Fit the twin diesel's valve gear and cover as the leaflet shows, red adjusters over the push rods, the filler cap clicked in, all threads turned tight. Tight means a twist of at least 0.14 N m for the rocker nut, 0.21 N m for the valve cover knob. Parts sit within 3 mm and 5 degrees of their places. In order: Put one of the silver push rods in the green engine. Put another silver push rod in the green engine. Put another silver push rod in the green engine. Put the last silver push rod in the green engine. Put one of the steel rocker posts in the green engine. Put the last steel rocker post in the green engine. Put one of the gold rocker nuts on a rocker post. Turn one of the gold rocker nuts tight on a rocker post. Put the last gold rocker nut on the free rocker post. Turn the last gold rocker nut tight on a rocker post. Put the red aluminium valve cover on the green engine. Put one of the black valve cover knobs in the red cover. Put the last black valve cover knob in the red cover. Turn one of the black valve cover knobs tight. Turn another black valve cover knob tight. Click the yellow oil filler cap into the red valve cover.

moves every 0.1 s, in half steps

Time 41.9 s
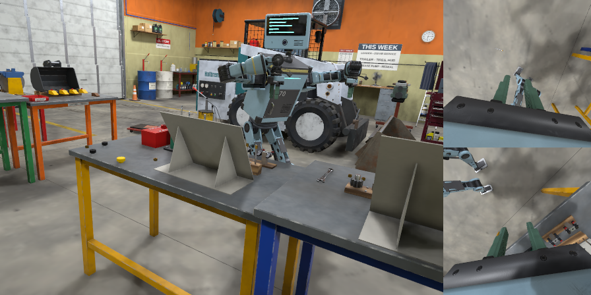C517 R584549692500600500539500408040e513519710 L738549785500600500436500423030e753514858

B529518491
B527516492
B523514493
B520512494
B517510495
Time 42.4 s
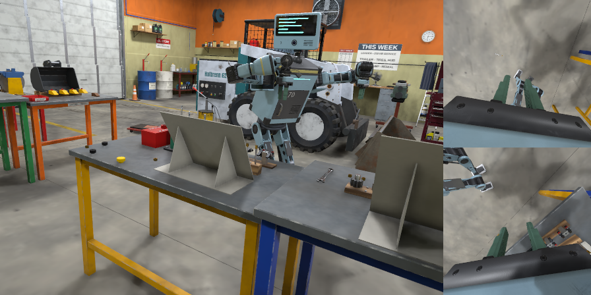C517 R594549685500600500536500407040e524519706 L751549773500600500434500425030e768514846

B514508496
B510506496
B507504497
hold
hold
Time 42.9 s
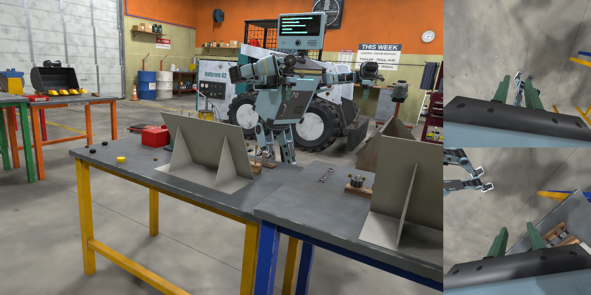C517 R598549683500600500535500406040e528519704 L756549769500600500433500426030e774514841

hold
hold
hold
hold
B497502500
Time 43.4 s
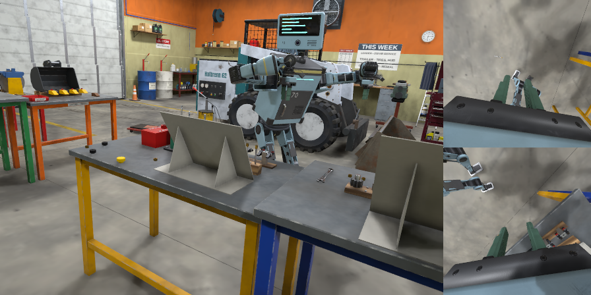C517 R597549683500600500535500406040e528519704 L755549769500600500433500426030e774514841

B490509500
B480517500
B472524500
B468527500
B470526500
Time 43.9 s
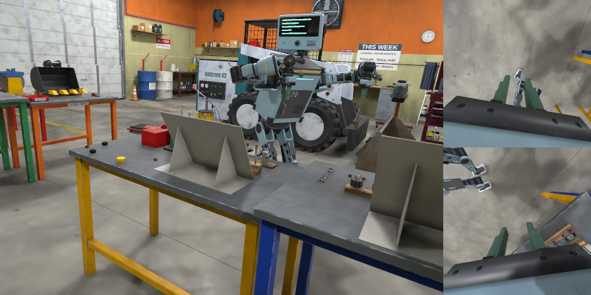C517 R600549698500600500535500406040e530519718 L758549784500600500433500426030e776514856

B477520500
B487511500
hold
hold
hold
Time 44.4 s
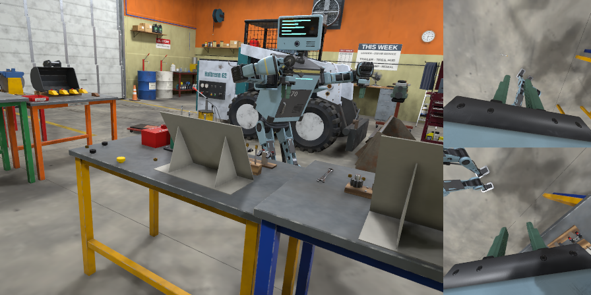C517 R602549706500600500535500406040e532519727 L760549792500600500433500426030e778514864

hold
hold
hold
hold
hold
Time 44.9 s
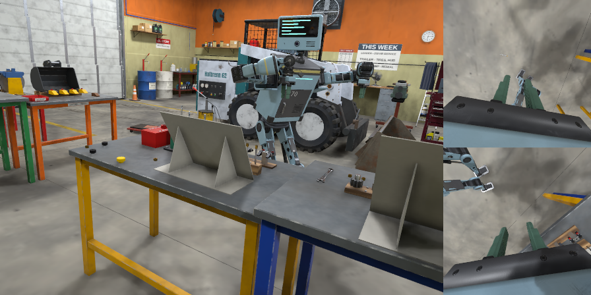C517 R602549706500600500535500406040e532519727 L760549792500600500433500426030e778514864

R500502500 L500502500
R500508500e503514497 L500508500e503510497
R500516500e504526495 L500516500e505528493
R500524500502500501500e505534491 L500524500502500501500e505540491
R501526498e505538491 L500528500e505542491
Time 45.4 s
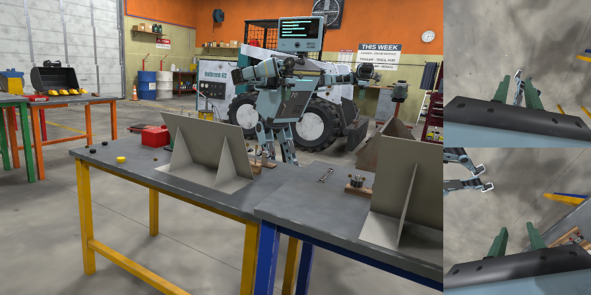C517 R602553706499600500535501406040e533523726 L760553792500600501433501426030e779519863

R500532500e503546491 L500532500e507548492
R499538502e505550493 L500536500e506554494
R500544500e503556492 L500542500e506558494
R501548498e503556492 L500548500e506558496
R500554500e502558494 L500554500e506562496
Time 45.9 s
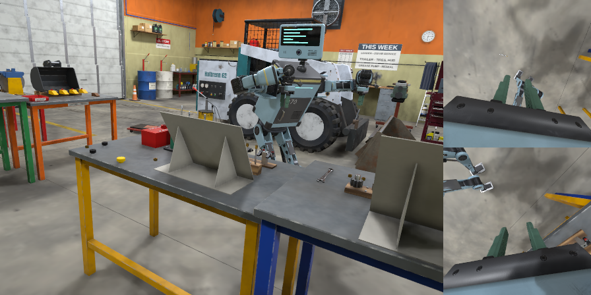C517 R602564705499600501535501406040e533538724 L760564792500600501433501426030e780533861

R499550502e502556494 L500552500e503560497
R500544500e502552494 L500546500e504554495
R500544500e502550494 L500544500e503552497
R500544500e502550494 L500542500e503550497
R500544500e501550496 L500544500e503550497
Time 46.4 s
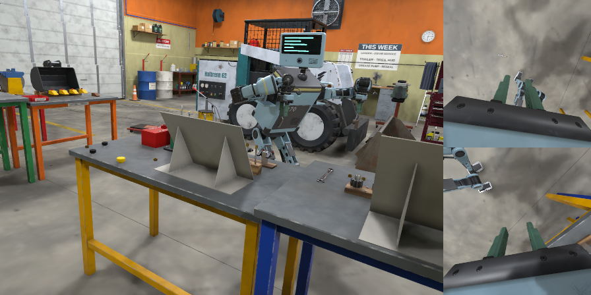C517 R602577706499600501535501406040e534552722 L760577792500600501433501426030e781548860

R500544500e501548496 L500546500e503550497
R500546500e501548496 L500546500e503550497
R500544500e501546496 L500542500e503548497
R500546500e501546496 L500544500e503548499
R500546500e501546498 L500546500e503548499
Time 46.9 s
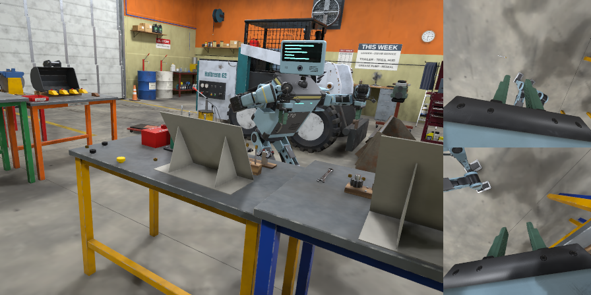C517 R602589706499600501535501406040e534565721 L760589792500600501433501426030e782562860

R500540500e501542498 L500540500e503544499
R500530500e501532496 L500530500e503534499
R500536500e501538496 L500536500e503538499
R500542500e501542496 L500542500e503544499
R501542498e501542496 L501542498e503544497
